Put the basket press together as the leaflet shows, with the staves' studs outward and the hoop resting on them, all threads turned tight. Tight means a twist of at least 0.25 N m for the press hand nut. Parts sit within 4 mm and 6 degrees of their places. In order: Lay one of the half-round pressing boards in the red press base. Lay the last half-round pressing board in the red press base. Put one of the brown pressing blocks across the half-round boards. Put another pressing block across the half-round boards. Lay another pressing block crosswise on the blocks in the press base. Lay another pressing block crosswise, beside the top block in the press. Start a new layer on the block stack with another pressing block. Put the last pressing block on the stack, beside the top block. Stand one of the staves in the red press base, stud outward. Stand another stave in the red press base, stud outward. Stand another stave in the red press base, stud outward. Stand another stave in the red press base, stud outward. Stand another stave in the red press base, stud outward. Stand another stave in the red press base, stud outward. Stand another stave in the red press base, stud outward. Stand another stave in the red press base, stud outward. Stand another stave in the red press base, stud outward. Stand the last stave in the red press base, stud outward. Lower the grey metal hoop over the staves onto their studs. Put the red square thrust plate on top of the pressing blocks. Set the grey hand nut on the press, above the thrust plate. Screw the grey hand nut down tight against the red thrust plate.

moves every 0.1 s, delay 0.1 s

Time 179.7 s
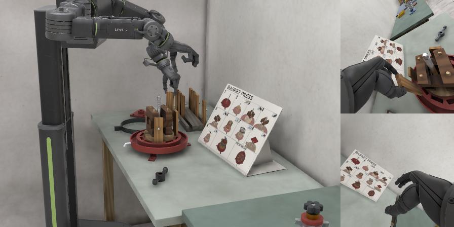C517 R517599696521596517592474530059t512504605i520575605m506575606r491534555l482533550e416557659 L504651799499600500421499562021t512484605i512438605m505462553r492465547l482465543e481586885

L498520500500497500500
L499513501
hold
hold
hold
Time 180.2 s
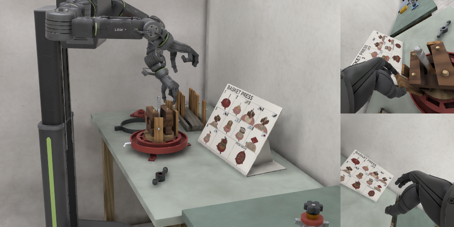C517 R517598697522596517592474530059t512504605i520575605m506575606r491534555l482533550e416557659 L503661797499600500418500557021t512484605i512438605m505462553r492465547l482465543e480591882

hold
hold
hold
L500499502
hold
hold
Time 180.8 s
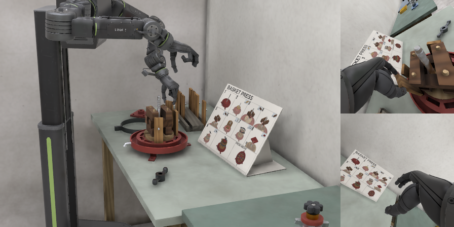C517 R517598697522596517592474530059t512504605i520575605m506575606r491534555l482533550e416557659 L503661797500600500418500557021t512484605i512438605m505462553r492465547l482465543e480591882

hold
L499500501
L499501501
L498503500499500500500
L498504500499499499500
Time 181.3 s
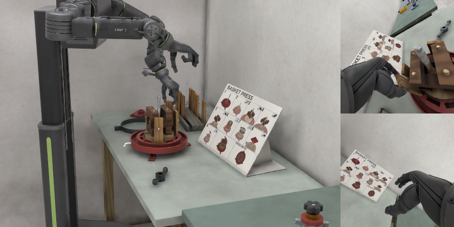C517 R517598697522596517592474530059t512504605i520575605m506575606r491534555l482533550e416557659 L503661797500600500418500557021t512484605i512438605m505462553r492465547l482465543e480591882

L498505500
L498505501
L498505501499500500500
L499505501
L499506501
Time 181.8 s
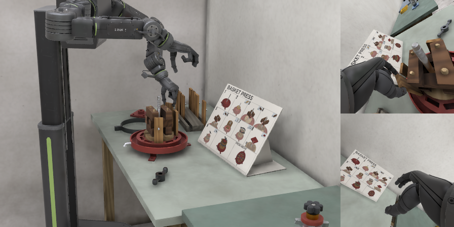C517 R517598697522596517592474530059t512504605i520575605m506575606r491534555l482533550e416557659 L503663797500600499418501557021t512484605i512438605m505462553r492465547l482465543e479593882

L499506501
L499506501
L499506501
L499506501
L499506501
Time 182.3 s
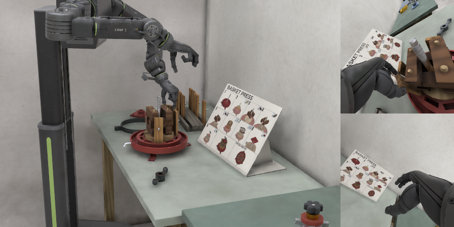C517 R517598697522596517592474530059t512504605i520575605m506575606r491534555l482533550e416557659 L503666797500600499418501557021t512484605i512438605m505462553r492465547l482465543e478594882

L499506501
L499505501
L499505501
hold
L499502501
